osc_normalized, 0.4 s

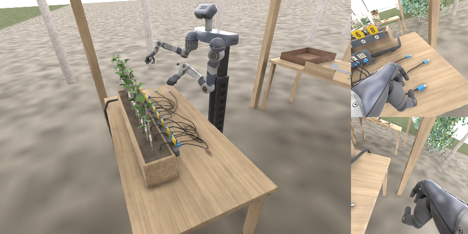R 423 -544 220, 10 28 -96, 94 -35 0, 16, tips 17 25 106, 17 69 107, 7 44 74, -10 40 66, -21 39 60. L 323 -183 96, 2 -38 -92, -100 -5 0, 15, tips 17 -26 106, 17 -68 108, 7 -44 74, -9 -40 66, -21 -39 60. Base. Camera 947 1468 854, -31 -78 -55, -92 39 -5

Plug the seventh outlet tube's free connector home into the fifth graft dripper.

[0.000, -0.002, -0.001, 0.000, 0.000, 0.000, 0.67, 0.000, 0.000, 0.000, 0.000, 0.000, 0.000, 0.000, 0.000, 0.000, 0.000, 0.000, 0.000, 0.000, 0.000, 0.000, -0.004, 0.001, -0.253, 0.000, 0.000, 0.000, 0.67, 0.000, 0.000, 0.000, 0.000, 0.000, 0.000, 0.000, 0.000, 0.000, 0.000, 0.000, 0.000, 0.000, 0.000, 0.000, 0.000, 0.000, 0.000]
